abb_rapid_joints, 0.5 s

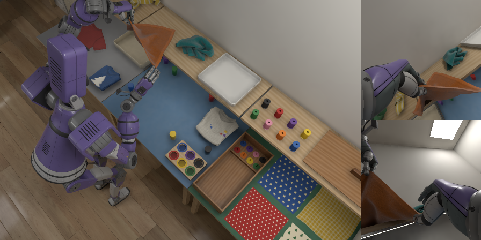R joints 34 11 -34 131 -72 -40 104, 503 -47 1147, 93 37 0, 22 -54 81, 38, tips 15 20 124, 21 73 125, 4 73 125, -13 74 121. L joints 133 33 -52 94 65 -104 44, 545 129 1333, 24 -2 -97, -97 10 -24, 0, tips 16 -37 125, 23 -50 126, 4 -52 127, -13 -47 122. Torso joints 430. Base. Camera -50 -808 2353, 33 33 -88, 71 -70 1
T_ROB_R: MoveAbsJ [33.8,11.3,-34.3,131.2,-71.6,-39.6,103.6], vmax, fine, tool0;
T_ROB_R: g_MoveTo 38.0;
T_ROB_R: Set_thumb [14.9,20.2,124.1];
T_ROB_R: Set_index [21.0,73.2,125.2];
T_ROB_R: Set_middle [4.4,73.0,125.4];
T_ROB_R: Set_ring [-12.6,74.2,121.4];
T_ROB_L: MoveAbsJ [132.7,33.3,-52.1,93.8,65.0,-103.9,43.6], vmax, fine, tool0;
T_ROB_L: g_MoveTo 0.0;
T_ROB_L: Set_thumb [16.1,-37.1,125.3];
T_ROB_L: Set_index [22.8,-50.1,125.6];
T_ROB_L: Set_middle [4.0,-51.5,126.6];
T_ROB_L: Set_ring [-12.6,-46.8,121.8];
Set_torso [429.8];
Set_base [0.0,0.0,0.0];

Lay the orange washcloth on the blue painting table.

T_ROB_R: MoveAbsJ [40.5,11.7,-36.5,124.9,-71.5,-42.3,107.0], vmax, fine, tool0;
T_ROB_R: g_MoveTo 34.5;
T_ROB_R: Set_thumb [15.0,21.6,124.1];
T_ROB_R: Set_index [21.0,71.7,125.2];
T_ROB_R: Set_middle [4.4,71.4,125.4];
T_ROB_R: Set_ring [-12.6,70.8,121.4];
T_ROB_L: MoveAbsJ [132.8,33.2,-52.1,93.8,65.1,-104.0,43.6], vmax, fine, tool0;
T_ROB_L: Set_thumb [16.3,-57.7,117.6];
T_ROB_L: Set_index [19.9,-37.6,120.4];
T_ROB_L: Set_middle [4.6,-44.7,123.5];
T_ROB_L: Set_ring [-12.6,-47.6,121.8];
Set_base [0.1,-0.1,0.0];
